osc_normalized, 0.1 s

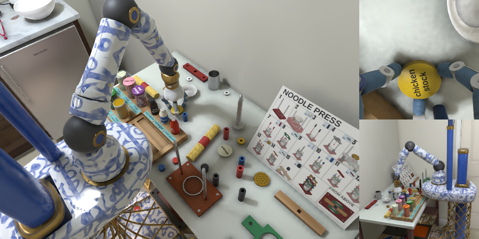R 455 146 15, 1 -1 -100, 43 -90 1, 53, tips 0 -34 147, 30 18 147, -30 17 147. Base. Camera 41 -524 878, 34 54 -77, 77 -63 -10

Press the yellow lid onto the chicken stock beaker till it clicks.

[0.000, 0.000, 0.000, 0.000, 0.000, 0.000, 0.49, 0.000, 0.050, -0.017, -0.063, -0.039, -0.027, 0.063, -0.038, -0.027, 0.000, 0.000, 0.000]
